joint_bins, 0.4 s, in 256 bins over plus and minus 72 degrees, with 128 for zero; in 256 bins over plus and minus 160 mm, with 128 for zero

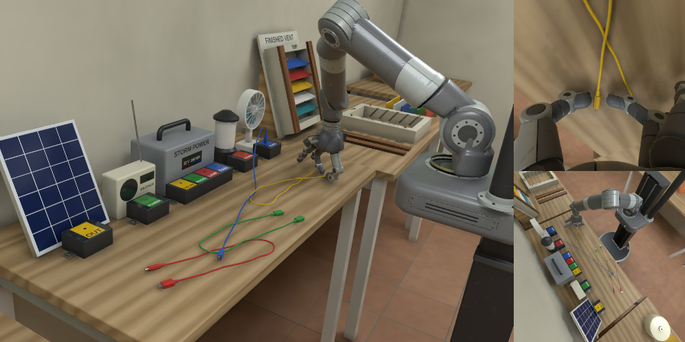R joints -13 55 -52 112 49 49 -56, 500 -260 10, 1 -9 -100, 85 -53 5, 23, tips 0 -25 158, 30 124 157, 0 21 160, -30 125 156. Torso joints 796. Base. Camera -93 1257 646, 46 -81 -37, -85 -52 9

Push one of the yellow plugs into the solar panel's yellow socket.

129 129 129 127 130 127 128 29 128 132 128 128 128 128 128 124 128 128 128 128 128 128 128 128
